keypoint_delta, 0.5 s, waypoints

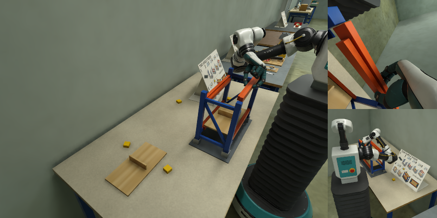R 391 366 749, -33 83 -45, 81 1 -58, 20, tips 15 29 124, 24 64 125, 6 65 125, -10 43 56, -22 42 51. Base. Camera 679, 0 56 83, 100 0 0

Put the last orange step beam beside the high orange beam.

R502528503511498489487497506t502522492i498489497m499490496r500500500l500500500 B500500500
